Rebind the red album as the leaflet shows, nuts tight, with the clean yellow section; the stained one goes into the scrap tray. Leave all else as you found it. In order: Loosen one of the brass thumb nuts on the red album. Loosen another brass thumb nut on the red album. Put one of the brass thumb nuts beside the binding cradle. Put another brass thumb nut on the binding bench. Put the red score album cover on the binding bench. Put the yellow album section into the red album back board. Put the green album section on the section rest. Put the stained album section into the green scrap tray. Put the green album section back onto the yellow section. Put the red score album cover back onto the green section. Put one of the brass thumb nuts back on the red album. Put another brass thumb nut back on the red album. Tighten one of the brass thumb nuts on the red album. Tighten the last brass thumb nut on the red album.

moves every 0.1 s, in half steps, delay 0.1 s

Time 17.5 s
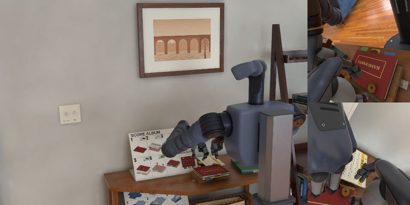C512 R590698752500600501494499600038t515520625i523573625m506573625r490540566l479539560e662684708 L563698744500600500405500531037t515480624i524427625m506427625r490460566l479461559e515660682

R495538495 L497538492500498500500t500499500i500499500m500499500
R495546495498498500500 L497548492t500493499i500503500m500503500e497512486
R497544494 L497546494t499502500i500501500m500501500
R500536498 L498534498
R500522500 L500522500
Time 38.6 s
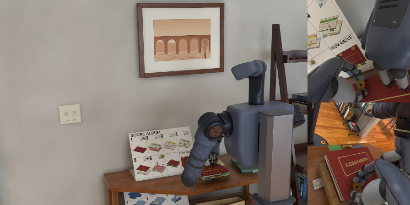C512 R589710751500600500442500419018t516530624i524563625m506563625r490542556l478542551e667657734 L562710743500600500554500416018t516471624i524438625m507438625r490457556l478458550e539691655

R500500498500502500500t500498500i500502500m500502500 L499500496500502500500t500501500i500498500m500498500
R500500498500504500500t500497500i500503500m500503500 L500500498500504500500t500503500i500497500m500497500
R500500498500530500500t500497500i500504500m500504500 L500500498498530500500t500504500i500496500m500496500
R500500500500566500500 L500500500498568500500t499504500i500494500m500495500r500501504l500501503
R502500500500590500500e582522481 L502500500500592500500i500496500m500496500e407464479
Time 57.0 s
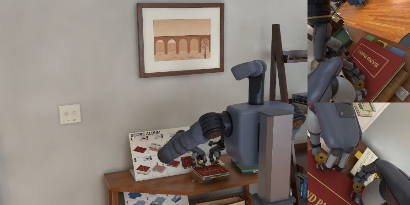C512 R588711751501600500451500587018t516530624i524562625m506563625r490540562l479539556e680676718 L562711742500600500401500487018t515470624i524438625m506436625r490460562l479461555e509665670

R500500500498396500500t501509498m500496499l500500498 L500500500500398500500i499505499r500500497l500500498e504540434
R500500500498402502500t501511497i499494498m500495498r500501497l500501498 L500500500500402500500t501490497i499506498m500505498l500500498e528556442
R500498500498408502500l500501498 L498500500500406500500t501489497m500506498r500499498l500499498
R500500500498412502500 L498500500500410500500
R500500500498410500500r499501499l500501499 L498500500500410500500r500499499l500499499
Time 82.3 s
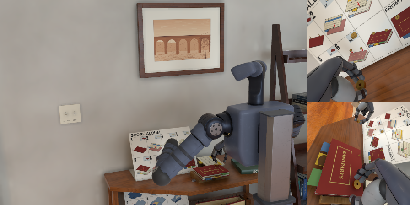C512 R596704745500600500400500507036t515522624i524573625m506572625r490540566l479539559e698655731 L508709720500600500544500410017t515470624i524438625m506437625r490458556l478459551e501670619

R479496516500516500500 L471564485500502500500
R478494514502516500500 L491554496
R482494512502514500500 L500536500
R486496511500510500500 L502520500
R491498508500508500500 L502508500
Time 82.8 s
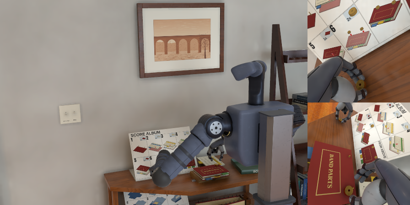C512 R590703749500600500403500523037t515521624i524573625m506573625r490540566l479539559e692656732 L500724717500600500543500410017t515470624i524438625m506437625r490458556l478459551e503670614

R495498505
R496500501500502500500
R498500500
hold
hold
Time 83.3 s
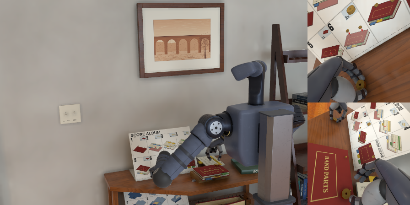C512 R588703750500600500404500527037t515521624i524573625m506573625r490540566l479539559e690656732 L500724717500600500543500410017t515470624i524438625m506437625r490458556l478459551e503671614

R504502497500486502500t500503500i500499500m500499500
R505504495500470502500t501507499i500497499m500497499r500500499
R507506495500454500500t500503500i500498500m500499500r501500500
R509508494500440500500t500499500m500499500r500500501 Lm499506498r500499499
R509510492500434500500r500500501
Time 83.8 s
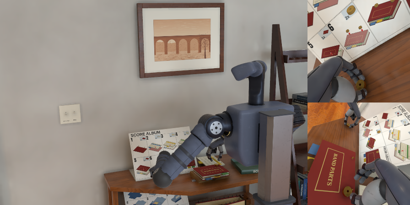C512 R590704749500600500400500494031t515525624i524571625m506571625r490540566l479539559e690654734 L500724717500600500543500410017t515470624i524438625m506437625r490458556l478459551e503671614

R506512491500436500500
R505518493500448500500
R505522495500462500500
R504524497500480500500
R502522498
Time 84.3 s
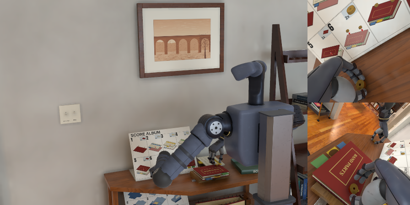C512 R591709748500600500411500454033t515523624i524571625m506571625r490540566l479540559e685655735 L500724717500600500543500410017t515470624i524438625m505437626r490457556l478459550e503671614

R502514500
hold
R500500500
hold
Rt500504500i500496500m500496500
Rt500505500i500495500
Rt500505500i500495500m500495500
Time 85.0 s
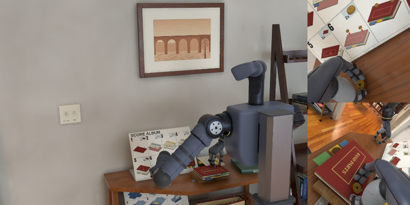C512 R591711747500600500411500454031t515524624i524570625m506570625r490540566l479540559e685656734 L500724717500600500543500410017t515470624i524438625m505437626r490457556l478459550e503671614

Rt500504500i500495500m500495500
Rt500504500i500495500m500495500
Rt500501500i500494500m500498500
Rt500499500i500496500m500501500
Rt500506498i499498499m500497499r500500499
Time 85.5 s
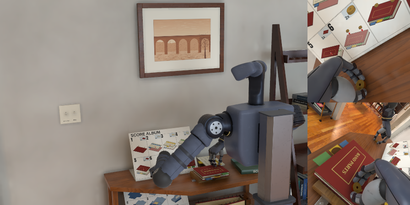C512 R591711747500600500411500454020t515528625i524562626m506564626r490540566l479540559e685656734 L500724717500600500543500410017t515470624i524438625m505437626r490457556l478459550e503671614

Rt501512497i499497498m500495498r500500497l500500498
Rt501508498i499499499m500497499
Rt501508498i500497499m500496499r500500497l501500497
Rt501509498i499496499m500495498r500500497
Rr500500497l501501498
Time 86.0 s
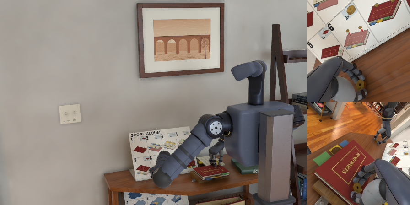C512 R591711747500600500411500454018t515530624i524562625m506564625r490540563l479540556e685656734 L500724717500600500543500410017t515470624i524438625m505437626r490457556l478459550e503671614

Rt500510498i499495499r500500497l500500498
Rr500500497l500500498
R500498500l500500498
hold
Rr500501498l500501498
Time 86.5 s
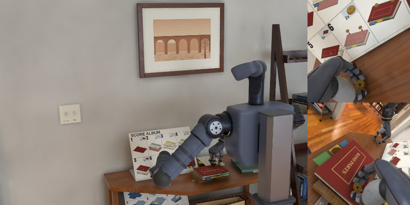C512 R591711747500600500411500454018t515530624i524561626m506564625r490540559l479540553e685656734 L500724717500600500543500410017t515470624i524438625m505437626r490457556l478459550e503671614

R500498500
R500492500
R502482498500502500500t501510497r500501499l500501499
R509476494500516500500
R518476488500532500500
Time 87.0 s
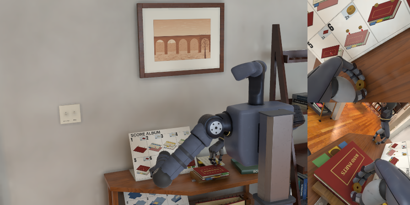C512 R591708747500600500410500456018t515530624i524561626m506564625r490541557l478541551e685655734 L500724717500600500543500410017t515470624i524438625m505437626r490457556l478459550e503671614

R531486478500552500500r499502499
R539496470500568500500t501511497m499494498
R543500468500574500500t501512497i499494498m499493498
R541500468498576500500t501514496m500492497
R541500470498578500500
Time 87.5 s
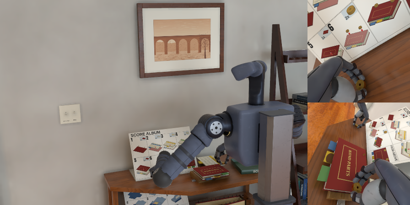C512 R601706741500600500401500511017t515530624i523561625m506563625r490543556l478542551e702655729 L500724717500600500543500410017t515470624i524438625m505437626r490457556l478459550e503671614

R541502470500578500500
R542502472502578500500
R542502472500578500500
R538504473500578500500
R531514478500572498500e478548468
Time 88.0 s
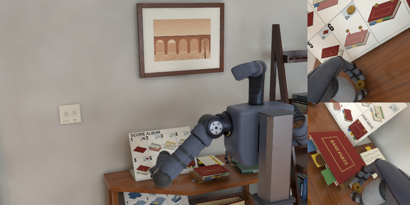C512 R613706732499600500439499579017t515530624i524561625m507563625r490543556l478542551e710668714 L500724717500600500543500410017t515470624i524438625m505437626r490457556l478459550e503671614

R521546484500546498500e487536472
R514574489500518498500e502524469
R509574494t501511497i499495499m499494498e505516475
R506556497t501510498i500496499e503510483
R502536500t501509498e498508490
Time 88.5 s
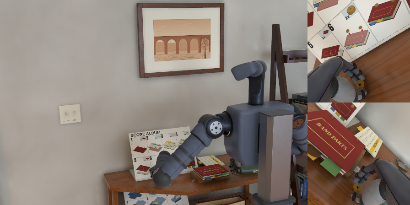C512 R617721729499600500457500590017t515530624i524561626m506564625r490543556l478542551e709674707 L500724717500600500543500410017t515470624i524438625m505437626r490457556l478459550e503671614

R500522500e497504494
R500510500
Ri499497499m500495498
hold
hold
